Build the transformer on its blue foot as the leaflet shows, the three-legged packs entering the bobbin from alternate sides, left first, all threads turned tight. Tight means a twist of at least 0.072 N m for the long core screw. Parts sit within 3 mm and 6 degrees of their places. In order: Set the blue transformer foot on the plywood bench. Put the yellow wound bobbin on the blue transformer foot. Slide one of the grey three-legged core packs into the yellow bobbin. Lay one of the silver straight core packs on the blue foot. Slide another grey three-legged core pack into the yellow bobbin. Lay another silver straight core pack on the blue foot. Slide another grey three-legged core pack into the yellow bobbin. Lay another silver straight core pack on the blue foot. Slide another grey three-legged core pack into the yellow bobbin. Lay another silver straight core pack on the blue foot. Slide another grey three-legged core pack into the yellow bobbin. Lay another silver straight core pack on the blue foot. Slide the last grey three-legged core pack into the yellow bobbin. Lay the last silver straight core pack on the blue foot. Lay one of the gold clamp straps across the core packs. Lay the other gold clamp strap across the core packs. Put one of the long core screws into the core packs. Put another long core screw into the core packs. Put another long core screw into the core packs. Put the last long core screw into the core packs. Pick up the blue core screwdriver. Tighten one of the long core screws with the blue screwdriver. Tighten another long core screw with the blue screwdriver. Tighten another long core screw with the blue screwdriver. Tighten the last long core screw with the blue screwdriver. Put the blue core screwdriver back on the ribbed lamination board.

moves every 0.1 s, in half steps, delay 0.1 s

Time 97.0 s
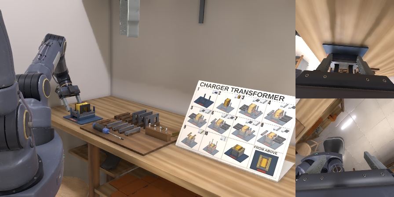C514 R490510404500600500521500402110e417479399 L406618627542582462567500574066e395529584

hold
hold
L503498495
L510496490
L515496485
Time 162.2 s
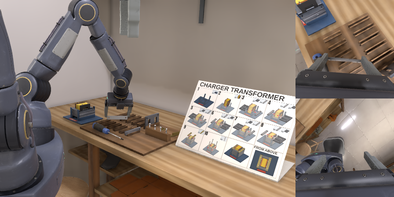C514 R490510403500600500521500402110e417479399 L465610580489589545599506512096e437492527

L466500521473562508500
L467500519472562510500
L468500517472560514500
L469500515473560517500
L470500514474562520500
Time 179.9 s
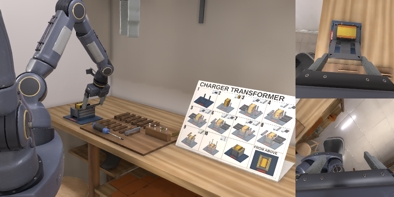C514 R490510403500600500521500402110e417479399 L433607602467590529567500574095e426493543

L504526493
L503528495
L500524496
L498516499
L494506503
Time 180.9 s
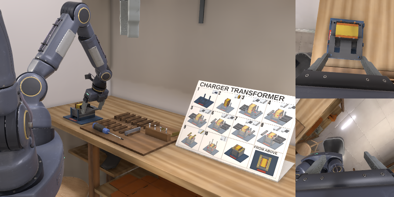C514 R490510403500600500521500402110e417479399 L430612605469591528567500574096e428496547

L475500521
L481500515
hold
hold
hold
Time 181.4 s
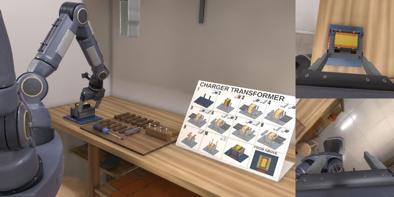C514 R490510403500600500521500402110e417479399 L426612608468591529567500574096e426497548

L497502501500500500510
hold
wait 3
L498500499
L500498496
L512498486e500496496
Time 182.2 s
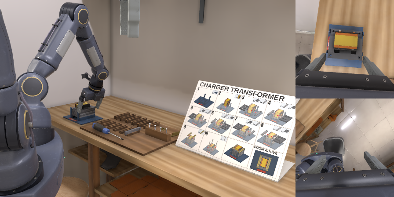C514 R490510404500600500521500402110e417479399 L426613609468590528567500574106e427497548

L524498476e505496491
L519498481e505496491
hold
L499498497
hold
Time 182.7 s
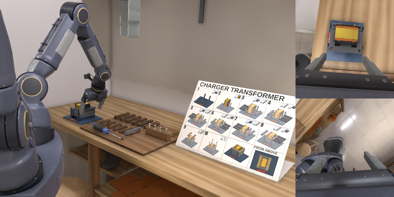C514 R490510404500600500521500402110e417479399 L430612605468590529567500574106e427496547

hold
hold
hold
L499498497
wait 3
L498500499500500500460
L499500497500500500460
L499498497500500500460
hold
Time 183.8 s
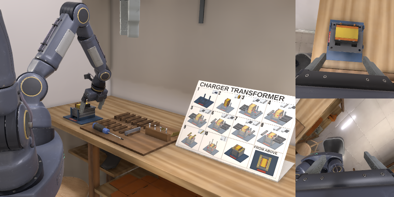C514 R490510404500600500521500402110e417479399 L430613605468590528567500574092e428496547

L498498499500500500468
hold
hold
hold
L495500502
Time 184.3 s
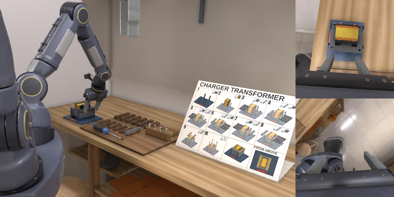C514 R490510404500600500521500402110e417479399 L430612605468590528567500574060e427496547

L489500508503500499500
L485500510
L483500511
L486500509
hold
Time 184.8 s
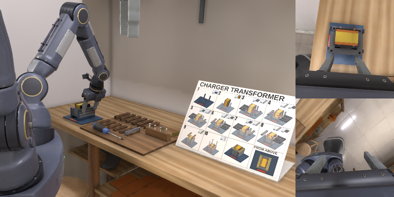C514 R490510404500600500521500402110e417479399 L427613607468590529567499574060e427497548

L497498501
hold
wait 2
L520484479500500500540
L545472458501500503540
L574478438504500505540
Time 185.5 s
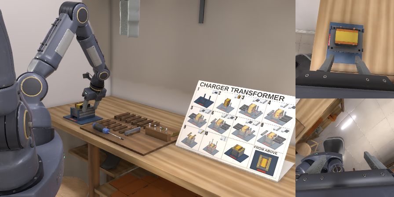C514 R490510404500600500521500402110e417479399 L432610604468590529567500574060e427495545

L590494425507500508540
L600502419509500509540
L603502417509500509538
L601504418509500509500e564522452
L600504419507500508500
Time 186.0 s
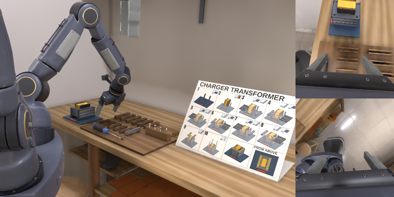C514 R490510403500600500521500402110e417479399 L457610583461585536567500574100e443498532

L601504418507500508500
L600504419509500509500
L599504421509502509500
L593504423507502508500
L573502439505500507500
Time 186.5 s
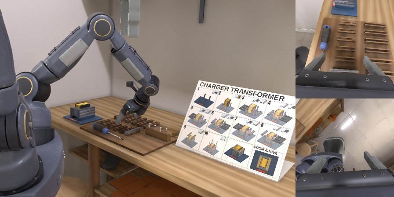C514 R490510403500600500521500402110e417479399 L484611562454578542568500574110e459509517

L549502458504500505500
L526500480
L508500493
hold
hold
hold
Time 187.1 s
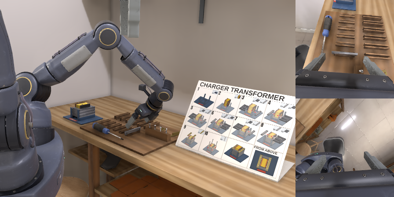C514 R490510403500600500521500402110e417479399 L491611556453576544568500574110e464514513

hold
L497498501
L496498503
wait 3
L485518510
L474536523
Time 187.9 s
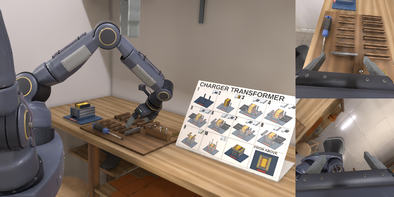C514 R490510403500600500521500402110e417479399 L491612557453576544568500574110e464514514

L471542525
L478532520
L487518511
hold
hold
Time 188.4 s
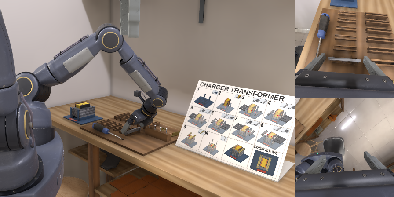C514 R490510403500600500521500402110e417479399 L486620562453576544568500574110e465516516

hold
L498498499498500499496
hold
L497498501500500500500
L498498499500500500496
L498498499500500500496
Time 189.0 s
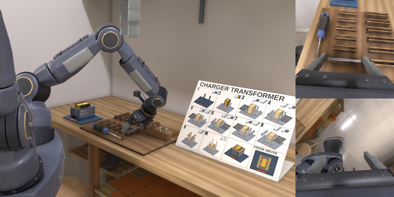C514 R490510403500600500521500402110e417479399 L485620562453577544568500574104e465516516

L498498499500500500496
L497500501500500500496
L497500501500500500496
L498500499500500500496
L498498499500500500496
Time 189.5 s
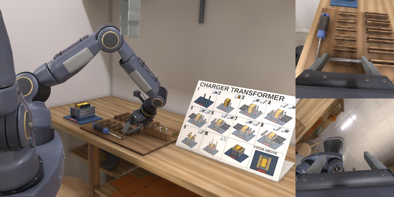C514 R490510403500600500521500402110e417479399 L485620561453577543568500574096e465516516

hold
L497498501500500500496
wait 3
L500474500
L496452503
L481448515495500493500
L460458533487500486500e442444544
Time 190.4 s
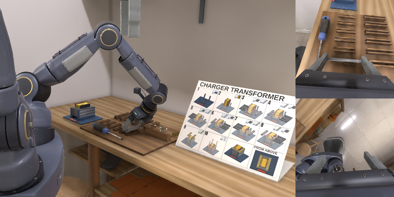C514 R490510403500600500521500402110e417479399 L485614562453577543568500574096e460510517

L437470555477500479500e419434570
L419480570472498472500e398434586
L410490575468498467500
L412496571466500466500
L410498572465500463500
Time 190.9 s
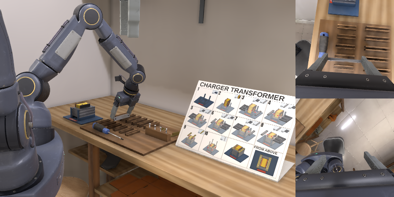C514 R490510404500600500521500402110e417479399 L466608578473594523567502574096e434495538

L406496570465498463500
L408490566467498464500
L407484568469498465500
L406476570472500467500
L405472567475500471500
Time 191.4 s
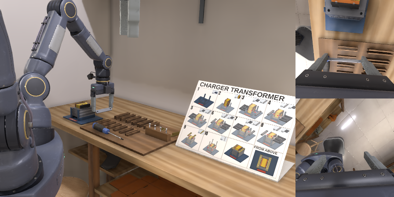C514 R490510404500600500521500402110e417479399 L442606597505600492567502574096e409494553

L407468568476500473500
L410468567477500474500
L406474570478500473500
L407486573480500474500
L416516568481500476500
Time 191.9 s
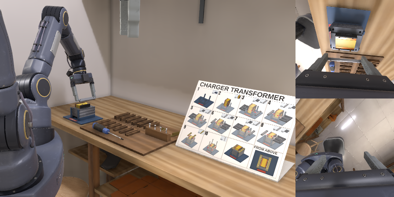C514 R490510404500600500521500402110e417479399 L418599615529591472567501574096e401505568

L430544560482500479500
L452556543486500484500
L473550524492500489500
L489528508
hold
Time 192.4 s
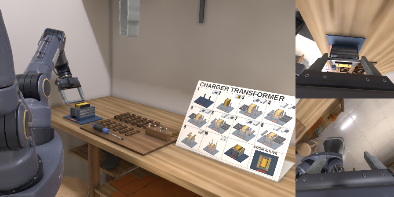C514 R490510404500600500521500402110e417479399 L405609628542582461567500574096e394526582

L499498497500500500500
hold
hold
hold
hold
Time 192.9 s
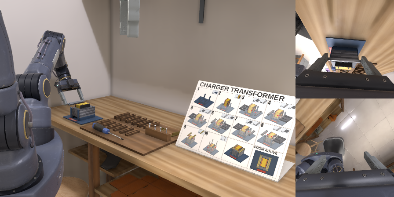C514 R490510404500600500521500402110e417479399 L405610628543582461567500574096e394526582

L502498496
hold
hold
hold
L505502491500504500500
L513506484500510500500
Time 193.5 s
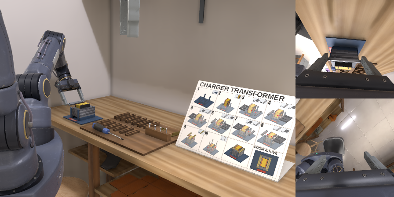C514 R490510404500600500521500402110e417479399 L405610627542582460568500573096e394526582

L516506483
L514504487
L509502491
hold
L504498497500496500500
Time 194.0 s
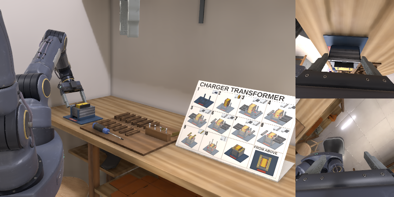C514 R490510404500600500521500402110e417479399 L409612625541582459571501571096e396525582

L506500494500490500500
L504502493
L503504495
L499506497
L499506497
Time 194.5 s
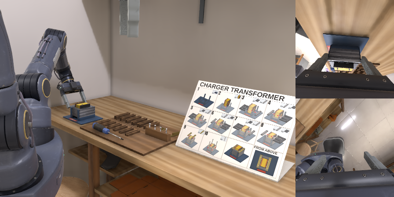C514 R490510404500600500521500402110e417479399 L409612624543582461568500574096e396524581

hold
L500504496
L503502495
L504500493
hold
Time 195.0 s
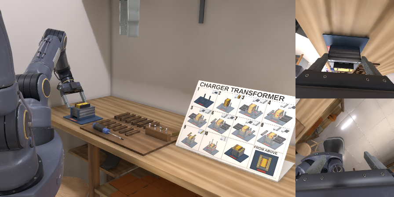C514 R490510404500600500521500402110e417479399 L410613624543582461567500574096e396524581

hold
L502500496500500500510
hold
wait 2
L500500496
hold
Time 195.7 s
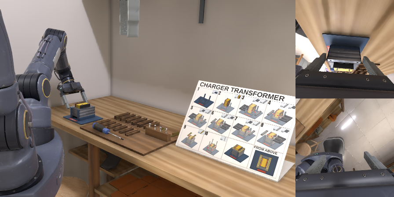C514 R490510404500600500521500402110e417479399 L410613623542582461568500574106e396523581

L499498497
L491498504
L484498514
L484496512
hold
hold
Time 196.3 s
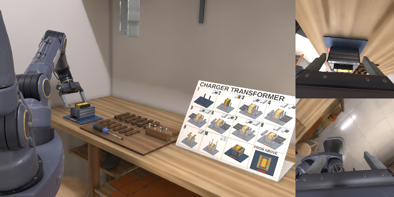C514 R490510404500600500521500402110e417479399 L408613626543582461567500574106e395526582

hold
L499498497500500500460
L502500496500500500460
L505500491500500500460
L507500488
L506498489501500498460
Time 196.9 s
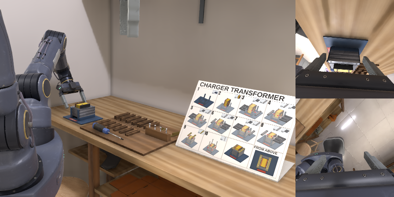C514 R490510404500600500521500402110e417479399 L408613625543582461567501574093e396525582

hold
L499498497500500500500
hold
hold
hold
L490476510502500501510
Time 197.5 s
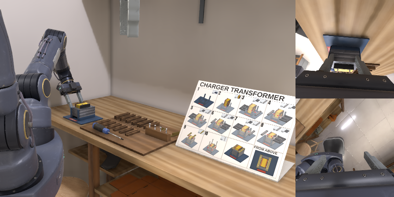C514 R490510404500600500521500402110e417479399 L409613624543581461567500574060e396524581

L487454520504498502500
L520440504505494507500
L566438478508490511500
L599448460510488515500
L605466452510488515500
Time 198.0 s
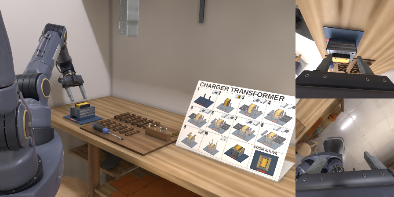C514 R490510404500600500520500402110e417479399 L417601624540586467563500577070e401511572

L604486449509490514500
L605496447509490514500
L603502446509490514500
L607506444510490512500
L607510444508492511500
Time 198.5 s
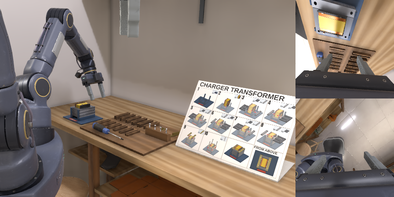C514 R490510404500600500521500402110e417479399 L445599610530593478555502583070e411500560

L606510446507492513500
L606510446507492513500
L605510447508492511500
L602510448508492511500
L608510446510492512500
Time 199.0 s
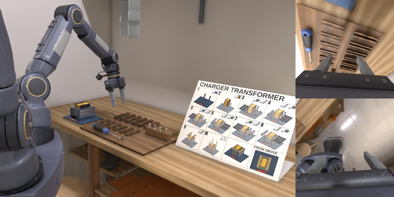C514 R490510404500600500521500402110e417479399 L473603596521597486549502587070e424499553

L605510447509492514500
L603510446507492513500
L605512443507492513500e579532467
L604516442509492514500
L598520439509492514500
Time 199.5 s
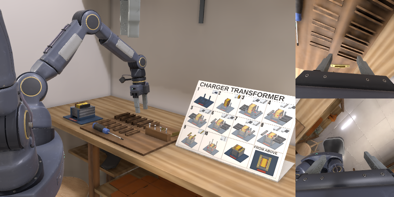C514 R490510404500600500521500402110e417479399 L502606582509599494542501591070e445507544

L586522441507492513500
L566520449506494510500
L542516464505496507500
L519508481
hold
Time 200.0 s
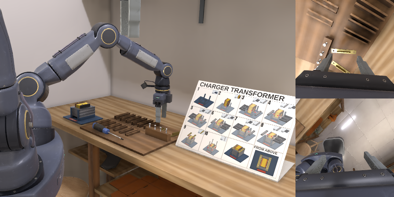C514 R490510403500600500521500402110e417479399 L520611569499600500537500593070e459516536

hold
L498498499
hold
hold
L497498501
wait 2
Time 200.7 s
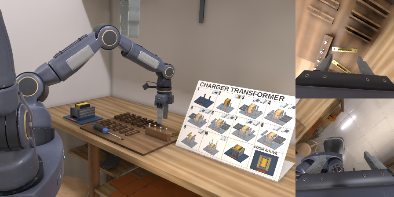C514 R490510403500600500521500402110e417479399 L520611569500600500537500593070e459516536

hold
L498518499
L496536498
L496544498
L498540499
L497534501
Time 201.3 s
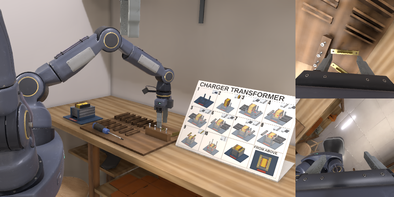C514 R490510404500600500521500402110e417479399 L520619569500600500537500593070e462520537

L498530499
L498516499
L498504499
hold
hold
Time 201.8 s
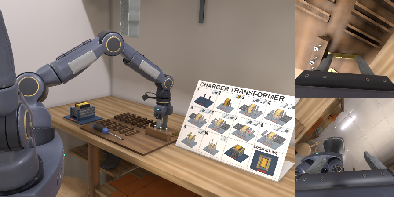C514 R490510403500600500521500402110e417479399 L520624569500600500537500593070e463522537

L500498500498498499460
L500498500498498499460
L497498501500500500460
hold
L498498499501500498460
L498498499501500498460
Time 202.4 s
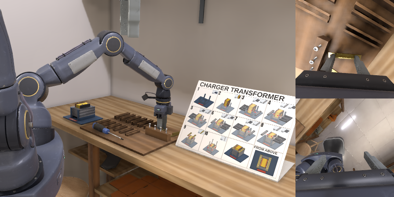C514 R490510403500600500521500402110e417479399 L520624569500600500537500593051e462522537

L498500499500500500490
L498500499500500500490
L498500499500500500490
hold
hold
hold
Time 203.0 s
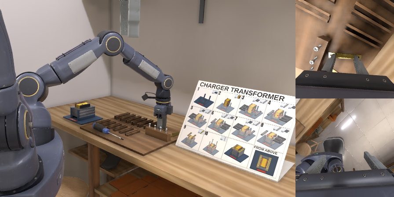C514 R490510404500600500521500402110e417479399 L520624569500600500537500593051e463522537

hold
L498472499
L496446503
L485436519501504498500
L465450536499508497500
L433464553497512496500
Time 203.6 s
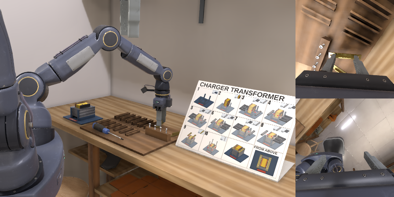C514 R490510403500600500521500402110e417479399 L517613573501600500539500592051e457515539

L408474558496516495500
L393482552497516496500
L384484543499516497500
L381486536499516497500
L376488538500514500500
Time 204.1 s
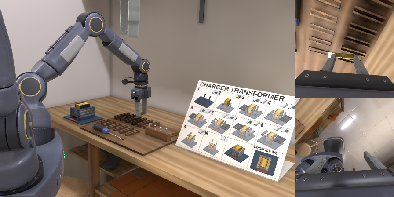C514 R490510404500600500521500402110e417479399 L489609586505600498552500585051e438503547

L380490538500512500500
L384490540502510501500
L380488543501510503500
L380488543501510503500
L380490543501510503500
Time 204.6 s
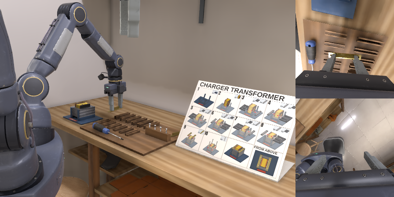C514 R490510404500600500521500402110e417479399 L458606597504600498561499579051e421496551

L382490543503508504500
L384488543503508504500
L388488540503508504500
L410490529501506503500
L436494518501504503500
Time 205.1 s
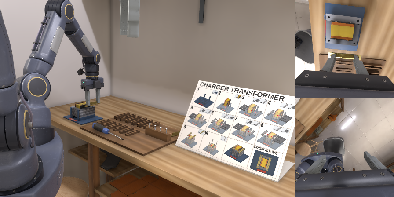C514 R490510404500600500521500402110e417479399 L429604608502600499566500575051e410494552

L466496509
hold
hold
hold
L498510499
L498522499500502500500
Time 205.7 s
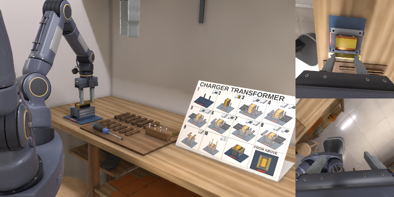C514 R490510404500600500521500402110e417479399 L425604609501600499567500574051e409494553

L498524499
L498520499
L497512501
L496506500
L496502500
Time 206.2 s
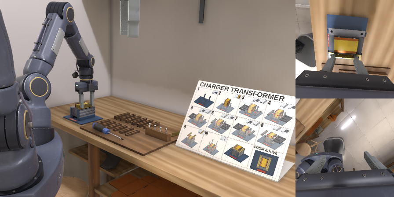C514 R490510404500600500521500402110e417479399 L425609610501600499568500574051e411496555

L497502501
hold
hold
hold
L499500497501500498511
hold
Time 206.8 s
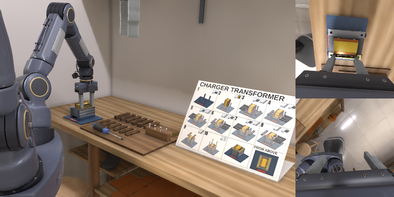C514 R490510404500600500521500402110e417479399 L424610610500600499568500574051e411497556

hold
hold
hold
hold
L498490499
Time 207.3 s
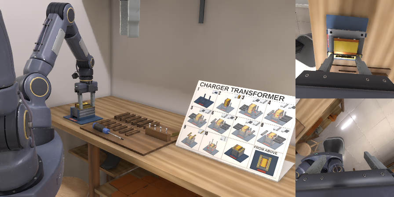C514 R490510404500600500521500402110e417479399 L425610610501600499568500574062e411497556

L498476499
L498468499
L497472496
L499480497
hold
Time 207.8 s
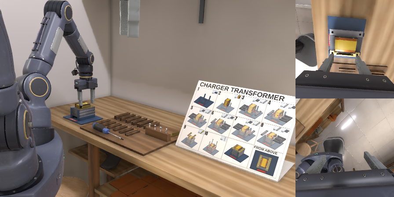C514 R490510404500600500521500402110e417479399 L424604610501600499568500574062e409494553

L498496499
hold
hold
L522498489500516500508
L548498478500534500500
L569498469500550500500
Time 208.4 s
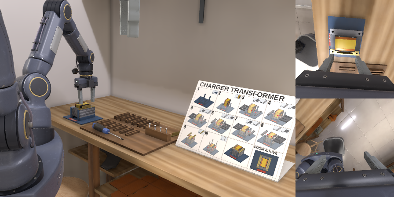C514 R490510404500600500521500402110e417479399 L428604609501600499573500568062e410494552

L581500464501560498500
L586500462501566498500e512502499
L583500463504564497500e512504502
L581502464504564497500
L578504464502564496500
